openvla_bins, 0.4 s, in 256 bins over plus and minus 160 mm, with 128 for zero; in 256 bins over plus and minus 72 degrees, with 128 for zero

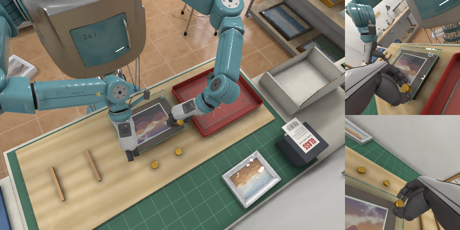R -132 107 723, -6 45 89, 20 88 -43, 24, tips 16 27 124, 25 66 126, 6 67 126. L 29 22 777, -5 44 90, 97 -19 15, 24, tips 14 -28 124, 25 -66 126, 6 -67 126. Base. Camera 768, 6 -45 -89

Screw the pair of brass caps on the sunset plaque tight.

128 128 128 133 96 64 93 128 126 128 127 130 128 128 130 128 128 128 128 133 99 69 91 128 130 128 128 126 128 128 126 128 128 128 128
